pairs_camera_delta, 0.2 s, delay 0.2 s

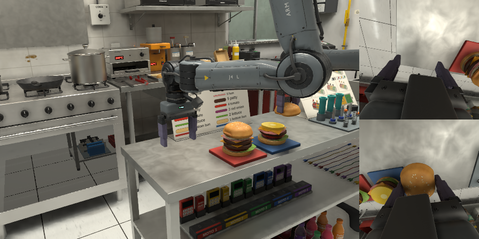R 452 -49 1197, 4 95 30, 87 -18 46, 79. L -3 60 902, 3 95 30, 86 -18 47, 94. Base. Camera 1246, -3 -95 -30

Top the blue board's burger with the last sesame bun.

R: position x=-58 y=+21 z=-66 rotation rx=-0.1 ry=-0.1 rz=+0.2 grip=-1 | L: position x=+0 y=+0 z=+0 | base forward=+0 left=+0 turn_left=+0.0
